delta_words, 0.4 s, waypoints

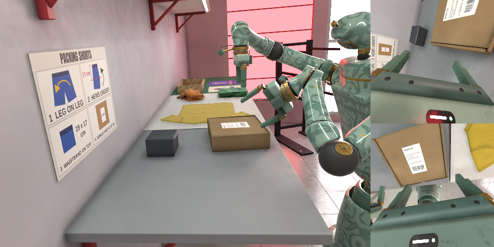R 230 200 1215, -1 100 -1, 1 1 100, 110. L 227 269 964, -76 55 34, 59 81 -1, 110. Base. Camera 435, -2 29 96, 100 7 0

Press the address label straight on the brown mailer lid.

done
